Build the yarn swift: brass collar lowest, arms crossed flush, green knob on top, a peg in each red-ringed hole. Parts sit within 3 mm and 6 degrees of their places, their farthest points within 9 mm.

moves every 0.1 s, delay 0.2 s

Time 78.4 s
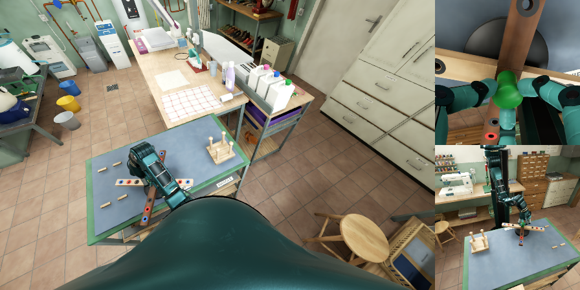C555 R419670320505599491595492470026t500479652i518510651m481511652e472640275

R500500500
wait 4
R501499500t500512495i485491492m516490492
R500498500t500501500i498499500m502499500
R500497500t500499500i501500500m499500500
Rt500499500i501501500m499501500
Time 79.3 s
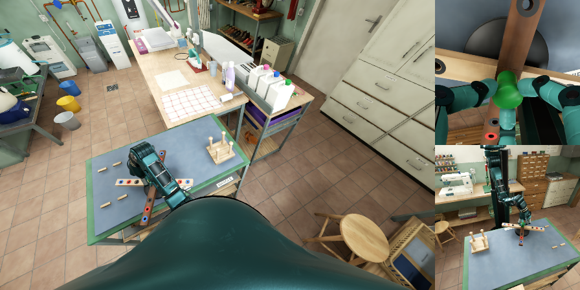C555 R419670320505599491595492470027t500479652i518510651m481511652e471640275

Rt500499499i501501499m499501499
Rt500498499i502501499m498501499
Rt500492500i506503500m495503500
hold
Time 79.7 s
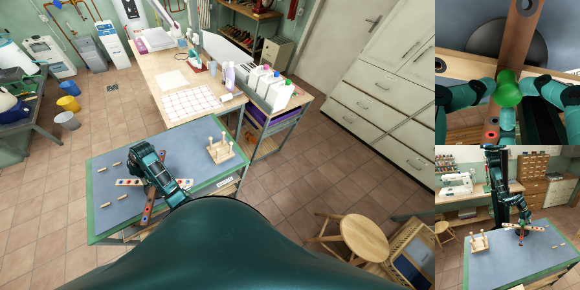C555 R419669320505599491595492470032t500476652i520512651m478512652e471640275

Ri505503501
hold
Rm499501500
hold
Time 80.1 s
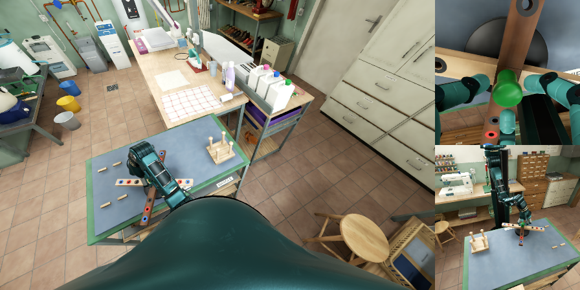C555 R418669320505599491595492470045t500469652i526515652m474515652e471640275

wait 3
R500498500
R500495500
R500491500
R502484501
R504473502501501501500
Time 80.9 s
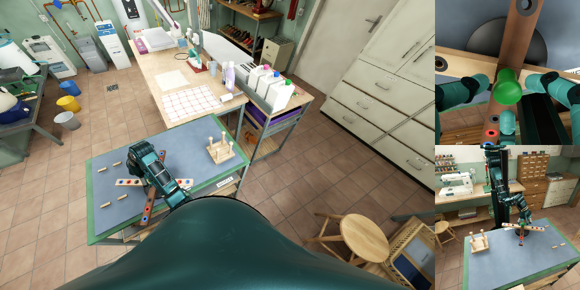C555 R419667320505599491595492470045t500469652i526515652m473515652e471639276

R514470505501502503500
R530477511503505506500
R544487517504508509500
R552494520504510511500
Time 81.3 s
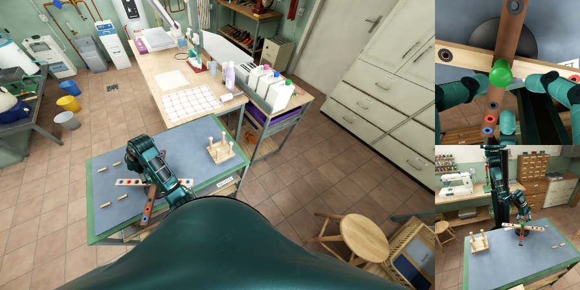C555 R427657323498600494594499466045t500469652i526515652m473515652e473639278

R555496521504510512500
R555497520505510512500
R554498520505510512500
R553498521505510512500
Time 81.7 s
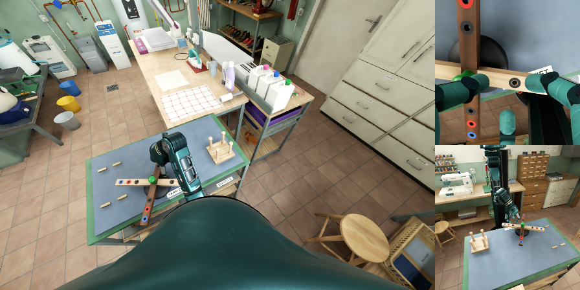C555 R446655330483598501588516455045t500469652i526515652m473515652e487644274

R554498521505510512500
R554497521505510511500
R554498521505510511500
R554498521505510511500
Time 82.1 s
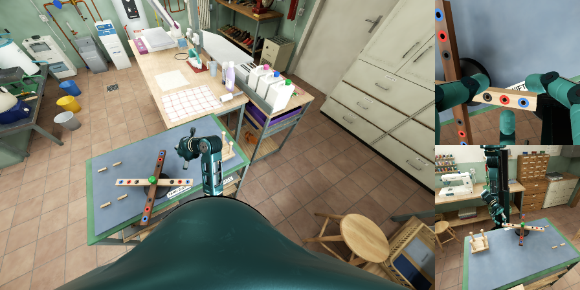C555 R470653340465593513574536444045t500469652i526515652m473515652e498646270

R554498520505510512500
R554497520506510512500
R552498520506510511500
R548500519505510510500
